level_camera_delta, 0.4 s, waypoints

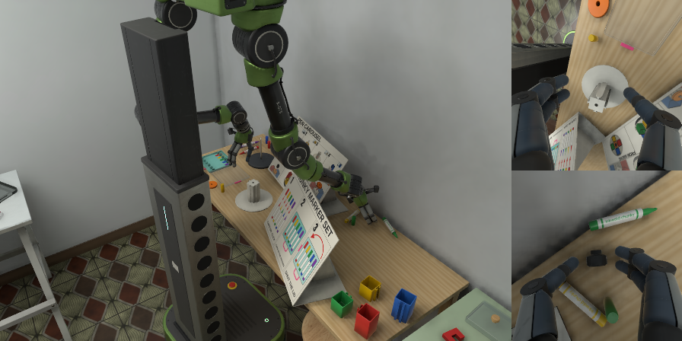R 431 1137 1331, 48 87 -4, 2 -6 -100, 53, tips 0 -35 146, 12 34 146, -12 35 147. L -98 1000 1557, -18 96 -20, 64 27 72, 79, tips 0 49 145, 12 -48 147, -12 -47 147. Base. Camera 1169, -2 56 83, 100 3 0

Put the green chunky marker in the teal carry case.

R500510500500500500490t500504499i500496500m500496499 L500500500500500500501t500501500i500500500m500500500 B500500500
